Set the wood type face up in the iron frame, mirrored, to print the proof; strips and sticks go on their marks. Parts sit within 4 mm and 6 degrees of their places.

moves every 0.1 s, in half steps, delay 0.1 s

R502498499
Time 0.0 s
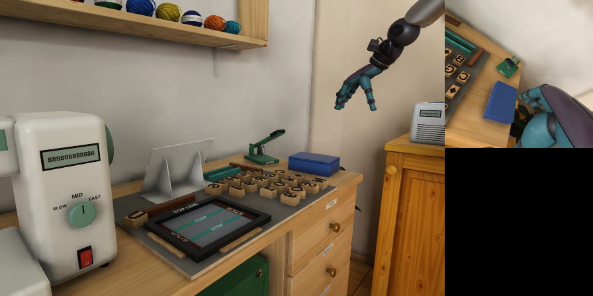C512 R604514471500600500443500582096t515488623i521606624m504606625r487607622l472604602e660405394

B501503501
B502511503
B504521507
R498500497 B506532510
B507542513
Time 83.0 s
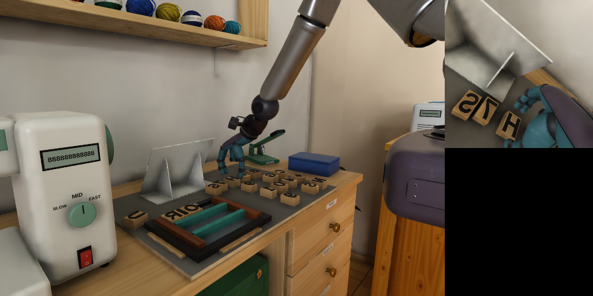C512 R505564457500600499429501570051t515514625i524580626m507580626r490540566l479539559e561438406

hold
hold
hold
R498498496
hold
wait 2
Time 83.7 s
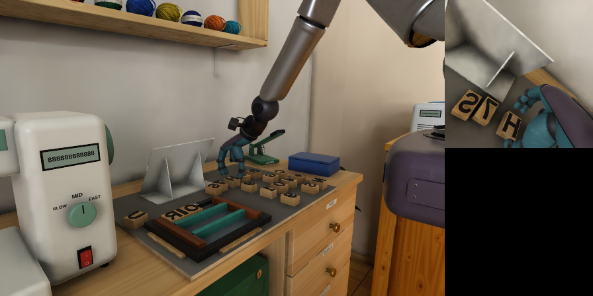C512 R504564457500600500429501570051t515514625i524580626m507580626r490540566l479539559e561438406

hold
R500514500501502502500
R501528502
R501526502
R503514501
hold
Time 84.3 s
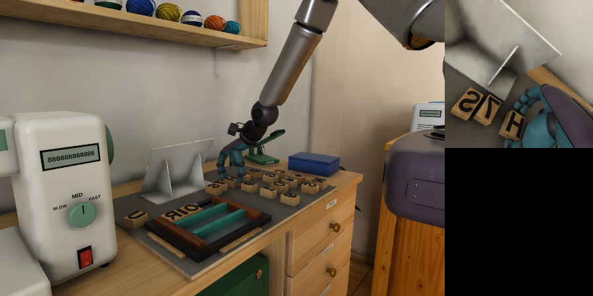C512 R504567457500600500430500571051t515514625i524580626m507580626r490540566l479539559e559441407

hold
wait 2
Rt500505500i500495500m500494500
hold
Rt500505500i500495500m500494500
Rt500504500i500494500m500494500
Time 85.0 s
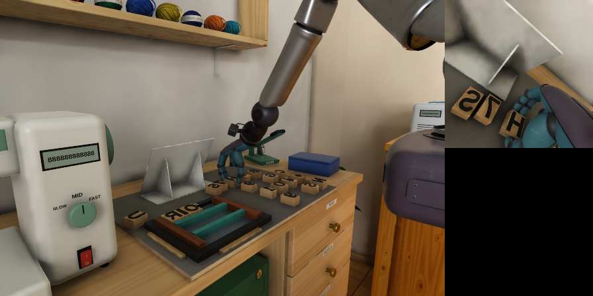C512 R504568457500600500430500571042t515518625i524575626m507574626r490540566l479539559e559441407

Rt500504500m500494500
Rt500499500i500497500m500499499
Rt500505499m500498498
Rt501511498i499497499m499496498r500501498l500501498
Rt501514498i499495499m499494499r500500497l501500497
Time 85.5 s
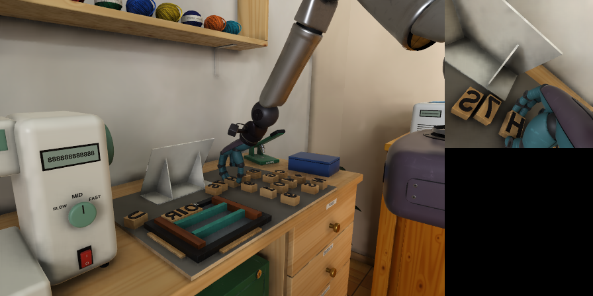C512 R504568457500600500430500571038t515519624i524572626m506572625r490540565l479539559e559441407

Rr500500497l501501497
R501486497i500494499m500493499r500500497l501501497
R500464496m500493498r500500497
R493450479r500500497l500500498
R482450449
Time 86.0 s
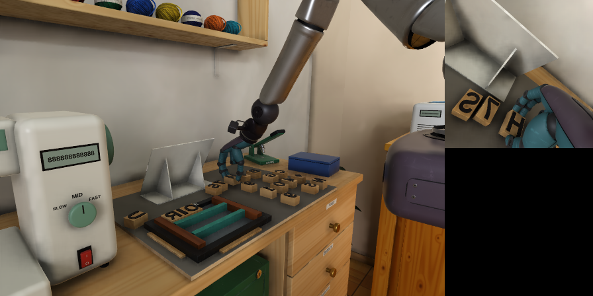C512 R504563456500600500430500571037t515519625i524572626m506572626r490540560l479540554e560437405

R470464419r500501497l500500498
R460478397
R458490387
R457496384r500501498l500501499
R458498383
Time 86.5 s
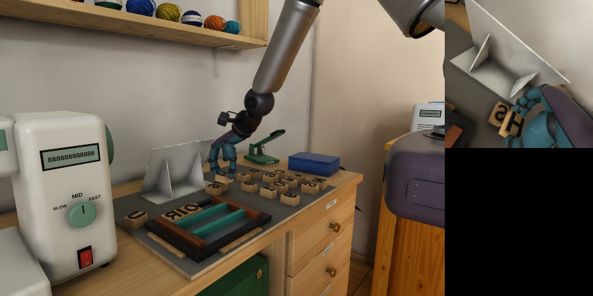C512 R496559436500600500430500571037t515519625i524572626m506572626r490541557l479540552e547429388

R459498385
R460498387500498500500r499501499l500501499
R461500393
R467502408
R474504429
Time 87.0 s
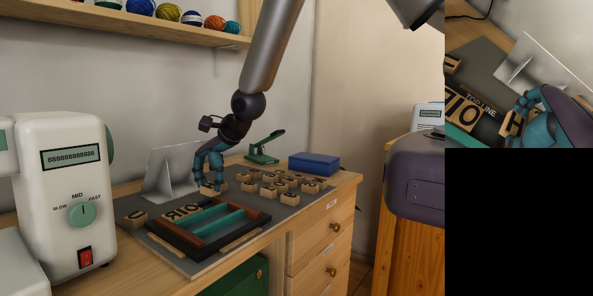C512 R487559412499600500429500571037t515519625i524572626m506572626r490543556l478542551e534427367

R484506452
hold
R499500492
hold
hold
R502502499502498499500
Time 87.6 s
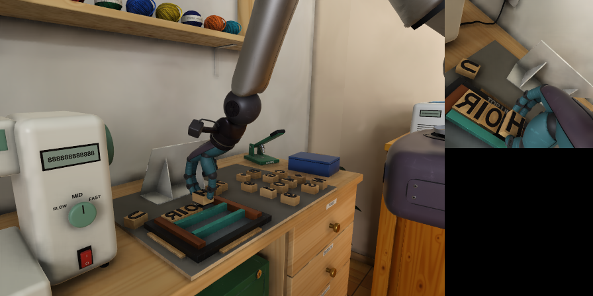C512 R485560406500600500429500571037t515519625i524572626m506572626r489543556l478542551e532428361

R504504498504498498500
R504512498
R504518500t499512498i499494499r500501500
R503524501
R501524502
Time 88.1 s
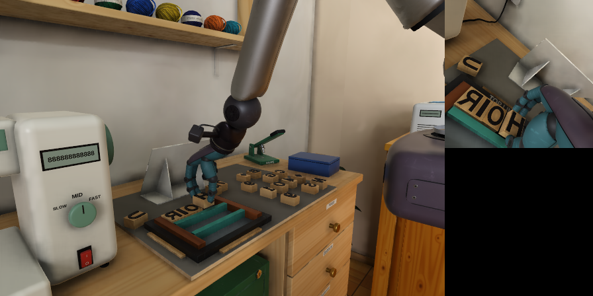C512 R485563406501600502428499570037t514519624i524572626m506572626r490543556l478542551e529430361

R499516498
R497508497
hold
hold
hold
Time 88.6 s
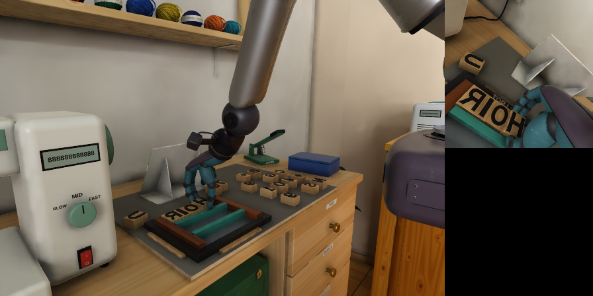C512 R484565406501600501429499570037t514519624i524572626m506572626r490543556l478542551e527432361

hold
Rt501512498
R503498501
R504498500
hold
hold
R503498501
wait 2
Rt501506499i500497499m500497499
R502496499t500499500i500499500m500499500
Rt500498500i500502500m500502500
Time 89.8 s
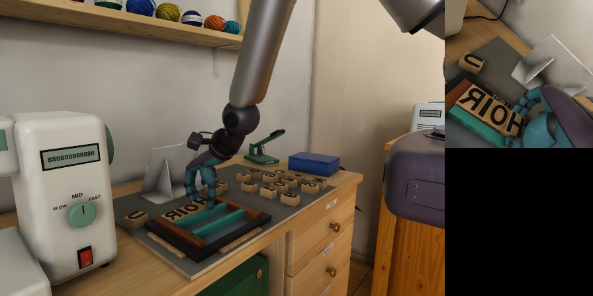C512 R484565406501600501429499570039t514518625i524572625m506572626r490543556l478542551e527432361

Rt500497500i500505500m500504500
Rt500497500m500504500
Rt500499500i500503500m500504500r500499501l500499501
Rt500501500m500502500r500500503
Rt501502500r500499504l501498505
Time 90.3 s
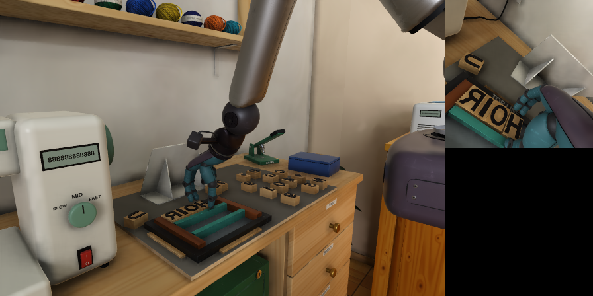C512 R484565406501600501429499570047t514515625i524577625m506577626r490543557l478541552e527432361

R507490506t501498500i500504500m500503500r500499503l501499503
R517474514r500498506l501499506
R535468535
R556476559r500499504l500499504
R573488580
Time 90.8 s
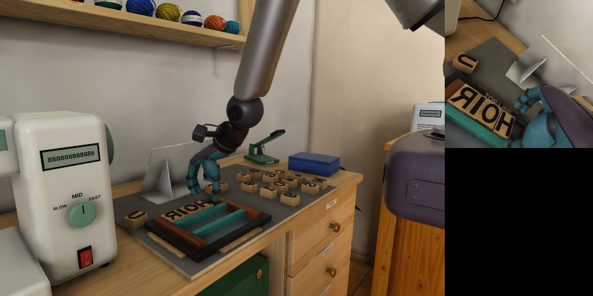C512 R489561411500600502428499570052t515514625i524580625m506580626r490540565l479539559e533428366

R584496590r500500501
R588498593r500500501
R588498593498500501500
R588498593
R588498593498502501500
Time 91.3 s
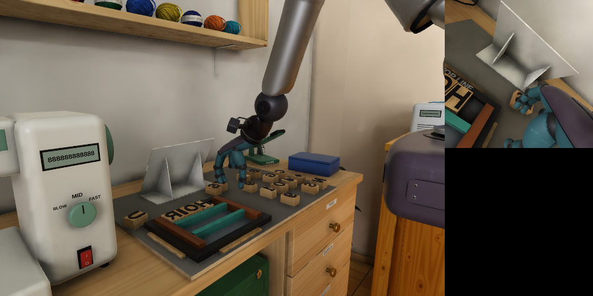C512 R507560430501600501428500570052t515513625i524580625m506580626r490540566l478539560e550427387

R588498593
R589498595
R589498595
R590498594
R590500592
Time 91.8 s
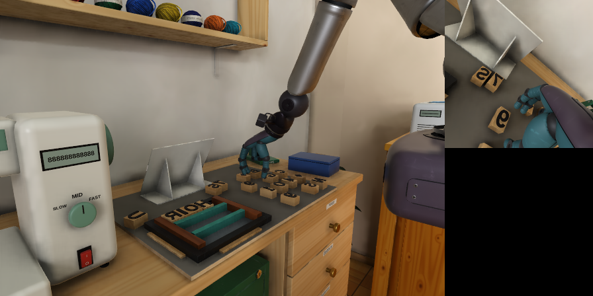C512 R527560453500600500429500570052t515513625i524580625m506580626r490540566l478539560e574430403

R588498593500502500500
R587500591
R584498590
R574504577
R555516557
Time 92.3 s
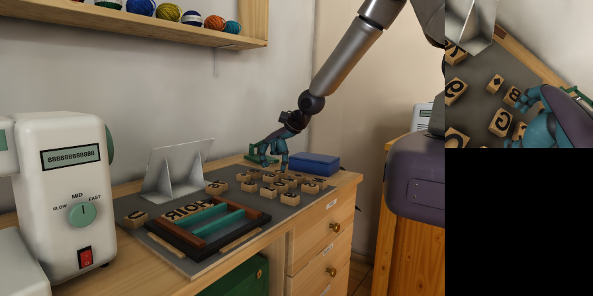C512 R543560470501600500429500571052t515513625i524580625m506580626r490540566l478539560e605441413

R533522531
R514516513
hold
hold
hold
hold
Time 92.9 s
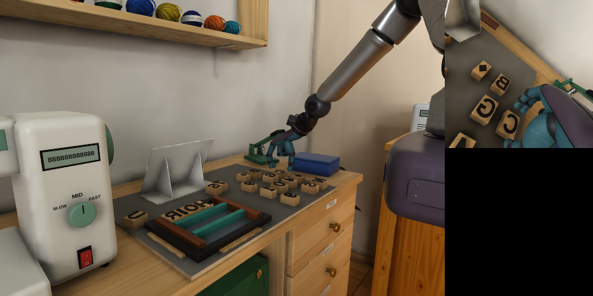C512 R547563475500600500430500571052t515513625i524580625m506580626r490540566l478539560e611447415

hold
R498498496
hold
R498498496
R498498496
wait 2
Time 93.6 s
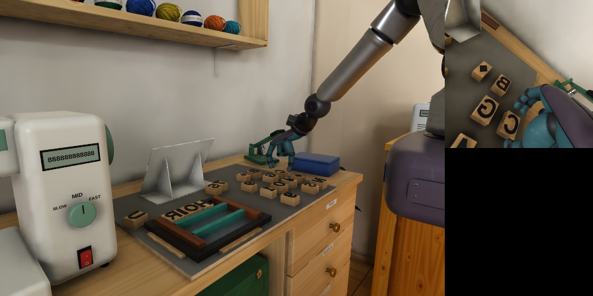C512 R547563474500600500430500571052t515513625i524580625m506580626r490540566l478539560e611447415

hold
R500508500
R498516501
R498522501
R499520498
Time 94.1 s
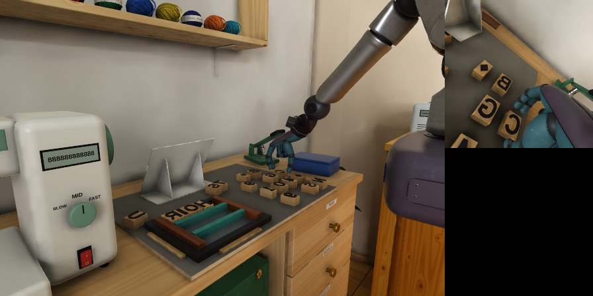C512 R547566475500600500430500571052t515513625i524580625m506580626r490540566l478539560e610448416

R499512498
hold
hold
R501500497
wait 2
Rt500505500i500495500m500494500
hold
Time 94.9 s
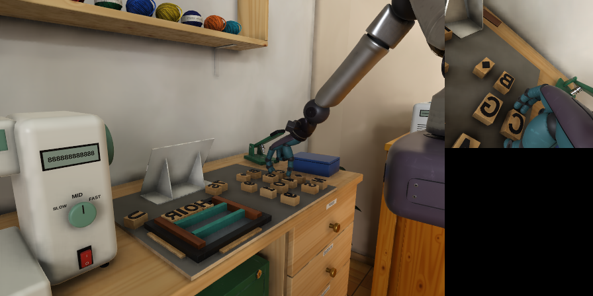C512 R546568475500600500430500571052t515514625i524580625m506580626r490540566l478539560e608449416

Rt500505500i500495500m500494500
Rt500504500i500495500m500494500
Rt500504500i500495500m500494500
Rt500499500i500494500m500499499
Rt500503500i500499500m500497499
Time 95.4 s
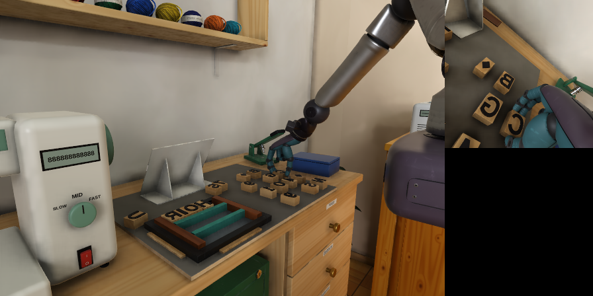C512 R546568475500600500430500571039t515518625i524572626m506572626r490540566l478539560e608449416

Rt500508498i499498499m500496498r500500499l501501499
Rt501514498i499497499m500494499r500500497l501501497
Ri499495499m500494498
R499484498t501513498i500494499m500493498r500500497l501500497
R498460494t500512498r500500497
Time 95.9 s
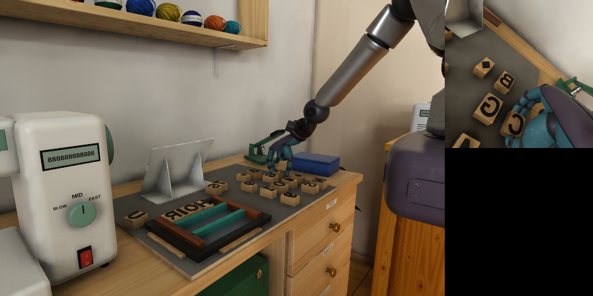C512 R546567475500600500430500571038t516519625i524572625m506572626r490540563l479540557e609448416

R482446479l500500498
R459450450r500500497l500500498
R433466424500498500500
R418482407r500501497l500501498
R414492400
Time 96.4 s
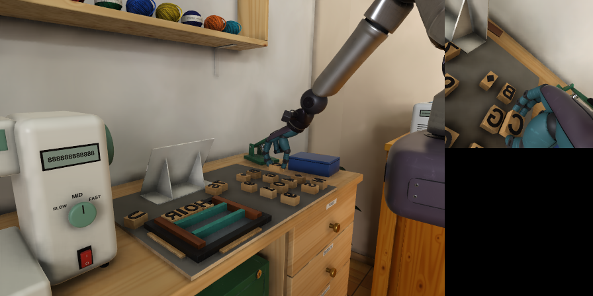C512 R539559466500600500429500571037t515519624i524572625m507572626r490540559l479540554e595436410

R414494400e339448441
R414496400r500501498l500501498e347460433
R414496400e360470427
R414496400e372478424
R413498398t501512498r499502499e383484420
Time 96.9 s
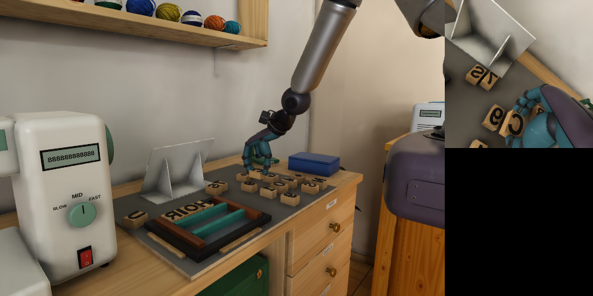C512 R520559445500600500429500571037t515519624i524572625m507572626r490542556l478541551e563427396

R413498398e391490414
R413500398e400496408
R414498402e409498404
R418498405e420502404
R429500415e434506413
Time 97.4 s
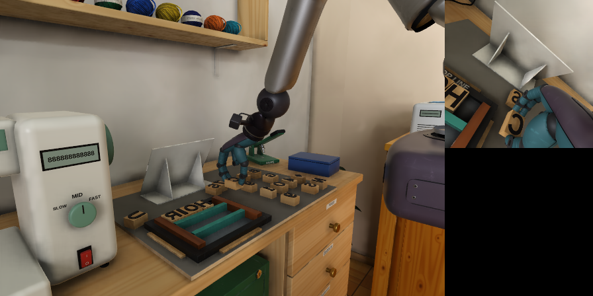C512 R501559423500600500429500571037t515519625i524572625m507572626r489543556l478541551e542426376

R445504432e448508431
R463504455e465510454
Re481506476
hold
hold
